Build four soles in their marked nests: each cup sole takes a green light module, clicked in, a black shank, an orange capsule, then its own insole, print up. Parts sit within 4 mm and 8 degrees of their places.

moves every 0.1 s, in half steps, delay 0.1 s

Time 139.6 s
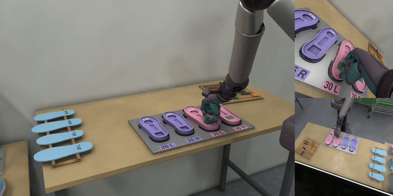C524 R560632494500600500460500592003t517533607i519559608m506543574r490541566l479539559e566507422

Rt500501499i500498499r500500499
Rt500501500i500501500m500500501r500499500
Rr500500501
Rr500500501
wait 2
R503504499
R503510499
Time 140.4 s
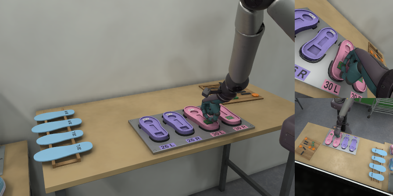C524 R560632494500600500460500592000t517536606i519559608m506543575r490540567l479539559e566507422

R503516499
R503518499
R500522500
R503526499
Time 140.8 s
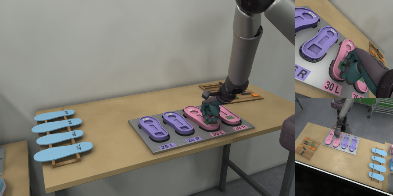C524 R560634494500600501461499592000t517536605i519558607m506543575r490540567l479539559e565509423

R501530498t500499501
R503532499t500499502i499501502
Ri499502502r500500499
Rt501503500i500499501m500500498r500500498l500501499
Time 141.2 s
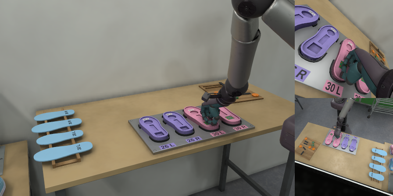C524 R560636494499600501461499592000t517536604i519557605m506543575r490540567l479539559e563512423

R504510497t502507498i501495499m500500497r500500497l500500498
R504496497t502511496i501491497m500500497r500500497l501500497
R503482495m500500497r500500497l501500497
R506466494
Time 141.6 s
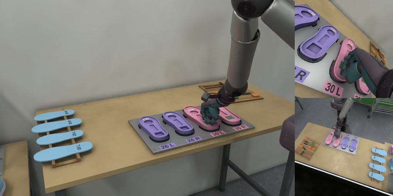C524 R560637494500600501461499592000t518542603i519554604m506543571r490540563l479539557e563512423

R507450499500496500500t500499501i500501500l500501500
R513442509499492502500t499490503i498511503m500500502r500500502l500500502e546444511
R529448522500478500500t498482504i497518503r500501503e555446541
R543460537500466500500t499483503m500500502r500501503e562454570
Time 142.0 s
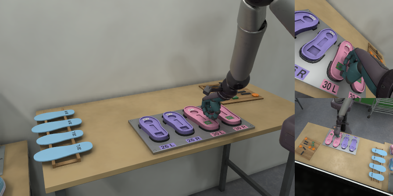C524 R561629494500600500458500591000t518536605i518560606m506543571r490540563l479539557e568505423

R556474548500456500500t499489501i499508501m500500502r500500502l500500502e563468594
R562484554499452502500t500495499m500500502e559482601
R565490556499450502500l500500502e554496598
R566496554500448500500
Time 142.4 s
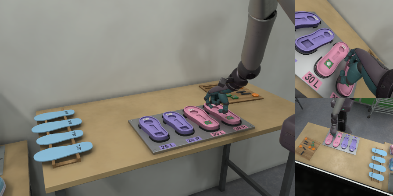C524 R569625502500600500438500579021t517522606i517572608m506543574r490540566l479539559e578499436

R566498554500448500500
R566500554500448500500
R568498555499450502500
R568498555500450500500
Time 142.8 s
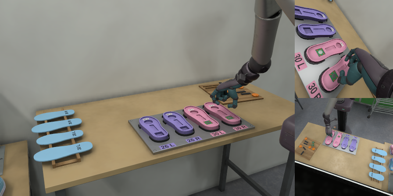C524 R579625511500600501418500558021t517521606i517572608m506543574r490540566l479539560e585500450

R568498555500450500500
R568500555500450500500
R566500554500450500500
R568500555500450500500
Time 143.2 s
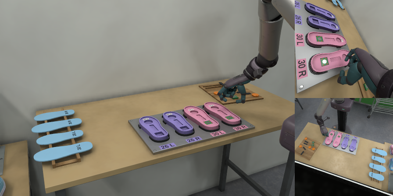C524 R590625520500600501405500533021t517521606i517572608m506543574r490540566l479539560e591505462

R566498554500450500500
R566498554498450499500
R566500554498450499500
R566500554500450500500
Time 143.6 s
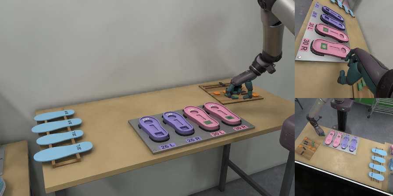C524 R599625528500600500400500509021t517521606i517572608m506543574r490540566l479539560e597513473

R564500553499450502500
R561500551499452502500
R550500543500460500500
R537500532500472500500
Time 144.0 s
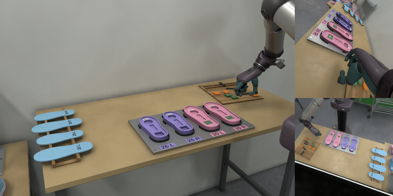C524 R610625538500600500403500477021t517521606i517572608m506543574r490540566l479539560e605522482

R523498517500482500500
R511498508500492500500
hold
hold
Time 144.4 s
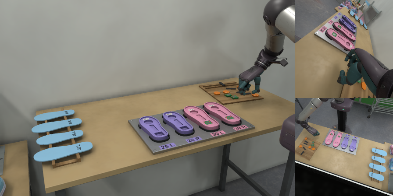C524 R614625541500600499405500468021t517521606i517572608m506543574r490540566l479539560e609527486

hold
B501500500
B508500500
B521500499
B536500499
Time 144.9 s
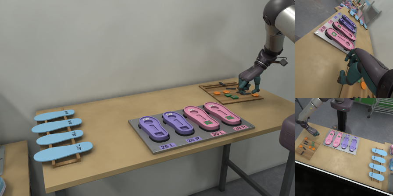C524 R614625542500600500405500468021t517521606i517572608m506543574r490540566l479539560e608527487

B548500499
B554500499
B554500499
B548501499
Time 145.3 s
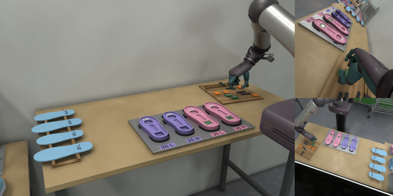C524 R606625561500600500405500468021t517521606i517572608m506543574r490540566l479539560e602527503

B538501500
B523500500
hold
hold
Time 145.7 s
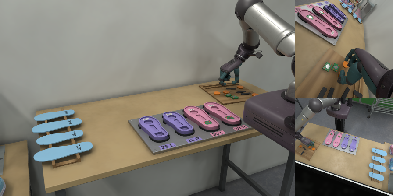C524 R600625574500600499405500468021t517521606i517572608m506543574r490540566l479539560e595527518

hold
hold
hold
hold
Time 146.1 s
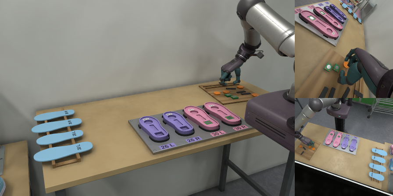C524 R601625573500600500405500468021t517521606i517572608m506543574r490540566l479539560e595527518

hold
hold
R498520495
R497542494
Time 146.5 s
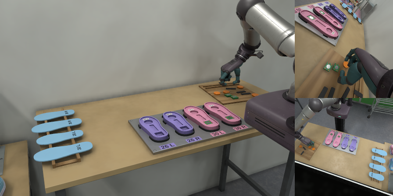C524 R601625573500600500405500468021t517521606i517572608m506543574r490540566l479539560e595527518

R495558493
R498556495
R500542496
R502528496
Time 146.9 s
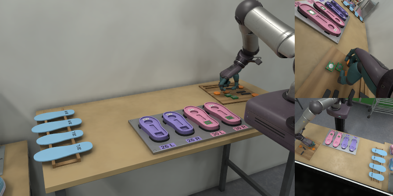C524 R600633573500600499405500468021t517521606i517572608m506543574r490540566l479539560e595531520

R501514498
hold
hold
hold
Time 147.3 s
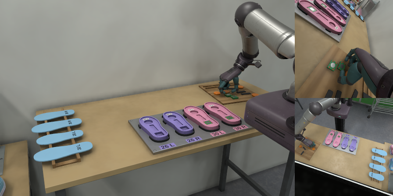C524 R600636573500600500405500468021t517521606i517572608m506543574r490540566l479539560e595533521

hold
hold
hold
R500498496
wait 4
R501504498
R502508496
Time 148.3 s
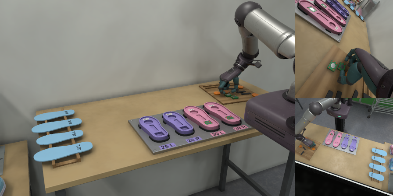C524 R600636572500600500405500468021t517521606i517572608m506543574r490540566l479539560e595533520

R502512496
R501512498
R501510498
R501508498
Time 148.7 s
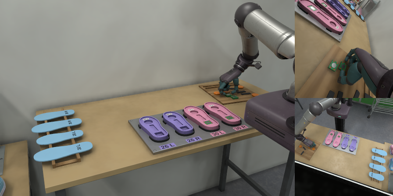C524 R600638572500600500405500468021t517521606i517572608m506543574r490540566l479539560e595534521

hold
hold
hold
Rt500505500i500495500
hold
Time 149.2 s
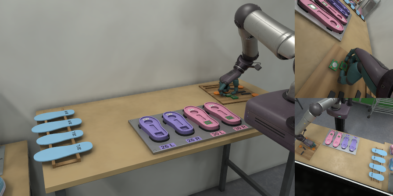C524 R600639572500600500405500468021t517521606i517572608m506543574r490540566l479539560e595535521

Ri500495500
Ri501495500
Rt500499500i500498499l500500499
Rt500501499i501497498m500500497r500500497l500500497
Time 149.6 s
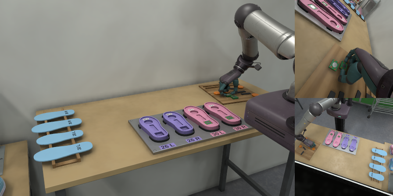C524 R600639572500600500405500468015t517525606i517567608m506543574r490540566l479539560e595535521

R501486498t500502499l501500497
R499460497t501504499i501496499m500500497r500500497
R486440479502498501500t500504499m500500497r500500497l501501498
R463436446m500500497l500500498
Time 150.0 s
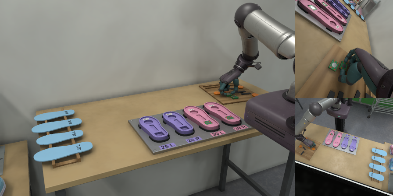C524 R600637572500600500405500468015t517525606i518566608m506543571r490540563l479539557e595534521

R440448413500496500500m500500497r500500497l500500498
R422468392m500500497l500500498
R415484381500496500500
R412494377m500501498r500501498l500501498
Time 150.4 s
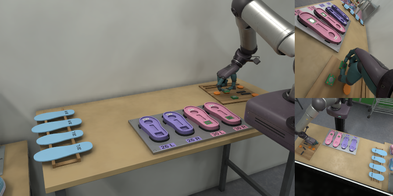C524 R592628562500600500406500467014t517526607i518567608m506544567r490540560l479539554e588522513

R413498375500496500500
R413498375
R413498375498496499500m500500499r499502499l500501500
R414498378
